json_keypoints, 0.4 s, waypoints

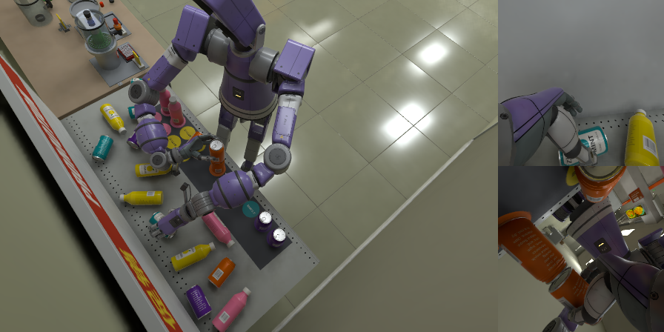R 307 31 165, -11 96 27, -99 -11 -2, 52, tips 15 12 124, 22 79 125, 4 79 125, -12 77 121. L 625 -33 95, -5 -52 -85, -96 27 -11, 78, tips 15 0 125, 21 -93 126, 4 -93 125, -12 -93 122. Base. Camera 785 315 1214, -41 -12 -90, -42 91 7
{"right": {"points": [320.1, -84.1, 132.8, 342.7, 34.6, 165.5, 271.5, 27.0, 164.1], "thumb": [15.2, 12.2, 124.4], "index": [21.9, 78.7, 125.4], "middle": [4.0, 78.7, 125.3], "ring": [-12.4, 77.1, 121.1]}, "left": {"points": [631.1, 29.5, 197.0, 578.5, -20.2, 89.5, 672.2, -46.1, 100.2], "thumb": [15.3, -0.4, 124.6], "index": [21.1, -93.4, 125.7], "middle": [3.6, -92.8, 124.8], "ring": [-12.2, -93.4, 121.8]}, "base": [0.0, 0.0, 0.000]}

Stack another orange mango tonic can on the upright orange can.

{"right": {"points": [320.1, -84.3, 125.0, 334.5, 33.7, 157.4, 278.3, 27.2, 156.8], "thumb": [14.8, 42.5, 118.3], "index": [20.8, 62.7, 122.2], "middle": [4.7, 67.7, 122.8], "ring": [-12.0, 73.8, 120.9]}, "left": {"points": [631.1, 29.2, 196.9, 578.4, -20.2, 89.4, 672.0, -46.3, 99.9], "thumb": [14.7, -0.5, 123.7], "index": [21.0, -93.6, 125.7], "middle": [3.6, -93.0, 124.8], "ring": [-12.2, -93.6, 121.8]}, "base": [0.1, 0.2, 0.000]}
